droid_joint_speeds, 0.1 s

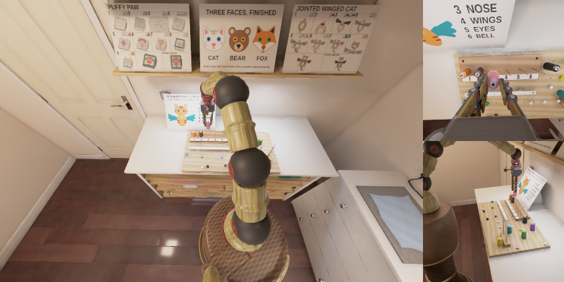R joints 17 32 21 72 0 55 14, 693 -196 1066, 0 0 -100, -51 -86 0, 28. Torso joints 326. Base. Camera 45 151 1810, 52 -30 -80, -50 -87 0

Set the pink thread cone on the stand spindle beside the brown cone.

[0.01, 0.06, 0.05, 0.00, 0.00, -0.11, -0.01, 0.99, 0.000, 0.000, 0.000, 0.00]
